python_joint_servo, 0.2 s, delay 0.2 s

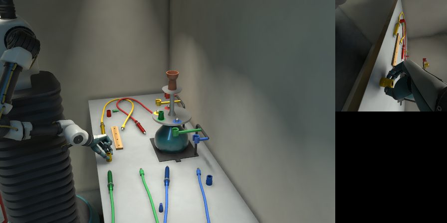R joints -40 24 116 29 -24 -65, 277 -311 31, 51 -35 -79, 58 82 0, 20, tips 15 26 125, 24 62 126, 6 61 126, -10 41 66, -22 39 60. Torso joints 432. Base. Camera -152 -1603 922, 45 77 -44, 87 -50 1
arm.servo_j([-0.692, 0.414, 2.025, 0.498, -0.416, -1.127])
arm.gripper.move(0.020)
arm.move_thumb(0.015, 0.026, 0.125)
arm.move_index(0.024, 0.062, 0.126)
arm.move_middle(0.006, 0.061, 0.126)
arm.move_ring(-0.010, 0.041, 0.066)
arm.move_little(-0.022, 0.039, 0.060)
torso.move(0.432)
base.move(0.000, 0.000, 0.000)

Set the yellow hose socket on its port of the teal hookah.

arm.servo_j([-0.696, 0.419, 2.033, 0.489, -0.419, -1.113])
arm.gripper.move(0.002)
arm.move_thumb(0.017, 0.050, 0.118)
arm.move_index(0.022, 0.050, 0.122)
arm.move_middle(0.006, 0.052, 0.122)
arm.move_ring(-0.010, 0.041, 0.063)
arm.move_little(-0.021, 0.040, 0.057)
